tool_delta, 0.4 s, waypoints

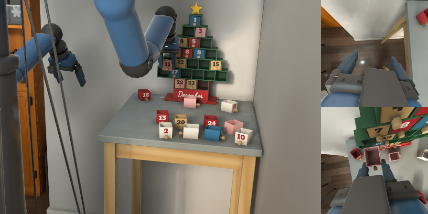R 40 327 1625, 7 88 46, 99 0 -15, 40. L -336 396 1578, 19 87 46, 92 0 -38, 94. Base. Camera 1259, 1 30 95, 100 -4 0

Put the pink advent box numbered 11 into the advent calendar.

R507499504500500500494 L500500500500500500500 B500500500
